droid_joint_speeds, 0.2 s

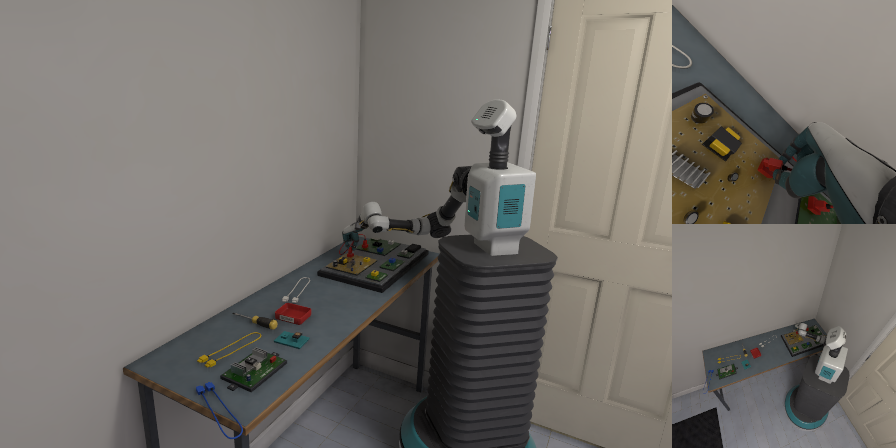R joints -1 40 107 5 -83 48, 408 -495 86, -10 -15 -98, 76 -65 2, 0, tips 15 37 124, 16 58 125, 7 45 62, -10 43 56, -22 41 51. Torso joints 375. Base. Camera 862 1559 888, -17 -93 -31, -98 18 1

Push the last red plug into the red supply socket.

[0.03, 0.07, 0.10, 0.05, -0.14, 0.00, 1.00, -0.003, -0.030, 0.015, -0.007, 0.027, 0.014, 0.000, 0.000, 0.000, 0.000, 0.000, 0.000, 0.000, 0.000, 0.000, 0.000, 0.000, 0.000, 0.00]
